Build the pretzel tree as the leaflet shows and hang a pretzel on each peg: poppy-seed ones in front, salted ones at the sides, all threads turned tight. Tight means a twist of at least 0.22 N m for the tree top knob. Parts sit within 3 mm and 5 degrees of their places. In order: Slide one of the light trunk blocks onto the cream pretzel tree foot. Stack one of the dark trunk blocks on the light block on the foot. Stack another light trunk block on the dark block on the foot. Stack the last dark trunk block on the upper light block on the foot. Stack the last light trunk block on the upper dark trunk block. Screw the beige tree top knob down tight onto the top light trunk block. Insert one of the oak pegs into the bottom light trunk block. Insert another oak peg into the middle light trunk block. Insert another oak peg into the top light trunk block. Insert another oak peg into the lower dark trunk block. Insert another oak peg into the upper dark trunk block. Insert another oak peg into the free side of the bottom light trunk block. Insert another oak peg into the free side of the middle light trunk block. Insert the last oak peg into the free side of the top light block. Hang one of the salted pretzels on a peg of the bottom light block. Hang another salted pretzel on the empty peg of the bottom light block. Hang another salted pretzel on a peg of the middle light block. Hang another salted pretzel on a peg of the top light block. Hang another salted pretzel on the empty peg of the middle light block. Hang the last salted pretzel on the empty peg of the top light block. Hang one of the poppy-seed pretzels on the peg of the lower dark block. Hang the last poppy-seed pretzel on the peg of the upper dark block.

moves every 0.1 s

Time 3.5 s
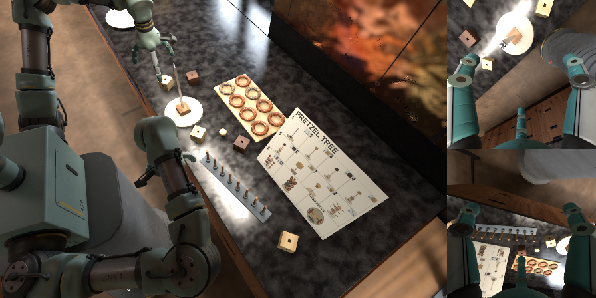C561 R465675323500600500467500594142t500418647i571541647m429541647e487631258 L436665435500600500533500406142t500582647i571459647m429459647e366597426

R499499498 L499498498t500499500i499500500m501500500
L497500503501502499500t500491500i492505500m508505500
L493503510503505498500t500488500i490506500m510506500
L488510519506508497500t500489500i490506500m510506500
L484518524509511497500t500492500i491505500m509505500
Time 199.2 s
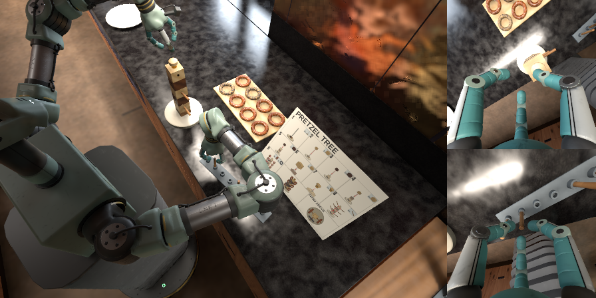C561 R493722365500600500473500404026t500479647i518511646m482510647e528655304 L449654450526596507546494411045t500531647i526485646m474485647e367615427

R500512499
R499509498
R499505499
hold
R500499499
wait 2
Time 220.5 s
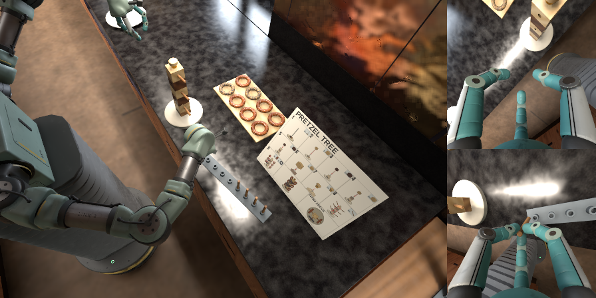C561 R484714374502591541503541409005t500489645i509505646m492505646e455663283 L417654466527596500521494402045t500531647i526485646m474485647e332615465

R476483514495489492500i487493492m513493492
R470486517493485489500
R463488522491481486500
R459491525489478483500
R458494526489476482500
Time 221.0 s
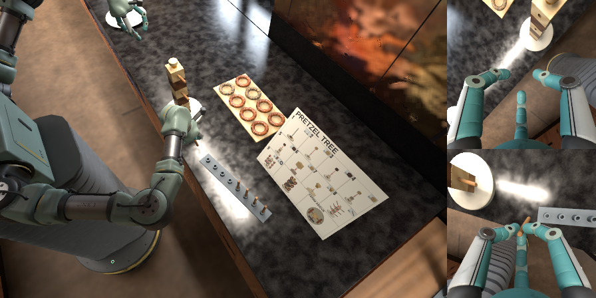C561 R469709382511594531535526410005t500489645i509505646m492505646e457656292 L417654466527596500521494402045t500531647i526485646m474485647e332615465

R459496526488475481500
R461497524488475481500
R462498523488475481500t500509495i486493491m514493491
R463498522489475481500
R464499522489475481500
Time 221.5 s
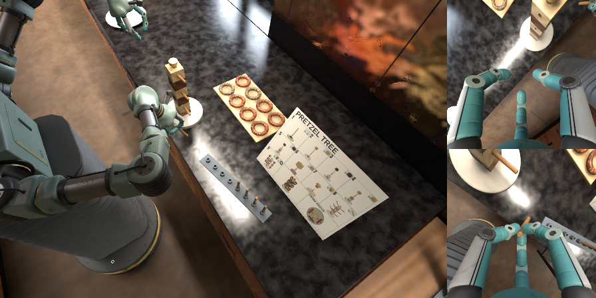C561 R452708393530593522571494430005t500489645i509505646m492505645e455645311 L417654466527596500521494402045t500531647i526485646m474485647e332615465

R464499522489475480500t500510495i485493491m515493491
R464499522489475480500
R464499522489475481500m515493490
R465499522489475481500
R468499522489475481500
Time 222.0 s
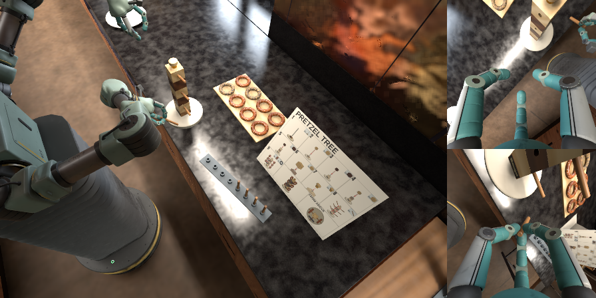C561 R437708404549584522585459466005t500489645i509505646m492505645e446635334 L417654466527596500521494402045t500531647i526485646m474485647e332615465

R472499522490475481500
R478500523490475481500
R483500524490475481500i484493490
R489500526490475481500
R492500526490476481500
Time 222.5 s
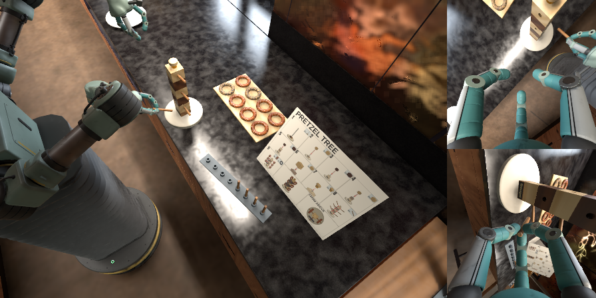C561 R429708416563571532573432507005t500489645i509506645m492505645e432628352 L417654466527596500521494402045t500531647i526485646m474485647e332615465

R495501523491478483500
R496500520492481486500
R498500515494485489500
R498500511496489492500
R499499505498493495500
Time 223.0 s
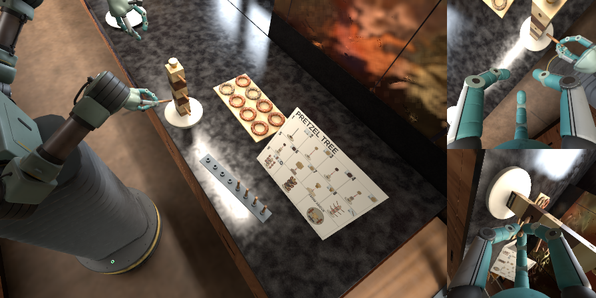C561 R427709425566562542554422532005t500489645i509506645m492505645e424626360 L417654466527596500521494402045t500531647i526485646m474485647e332615465

hold
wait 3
R499499499
hold
hold
Rm516493490
